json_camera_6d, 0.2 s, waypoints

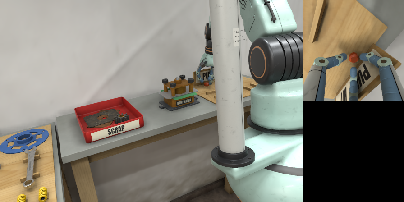R 290 -108 1184, 1 86 52, -41 -47 78, 36, tips 0 -26 147, 23 13 147, -23 13 147. Base. Camera 408, -9 -92 -38
{"arm": {"position": [0.290, -0.108, 1.184], "rotation": [-0.912, 0.221, -0.346, -0.410, -0.468, 0.783], "gripper": 0.036, "thumb": [0.000, -0.026, 0.147], "index": [0.023, 0.013, 0.147], "middle": [-0.023, 0.013, 0.147]}, "base": [0.000, 0.000, 0.000]}

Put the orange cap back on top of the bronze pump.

{"arm": {"position": [0.290, -0.101, 1.187], "rotation": [-0.912, 0.222, -0.345, -0.410, -0.470, 0.781], "gripper": 0.036, "thumb": [0.000, -0.026, 0.147], "index": [0.022, 0.013, 0.147], "middle": [-0.022, 0.013, 0.147]}, "base": [0.000, 0.000, 0.000]}
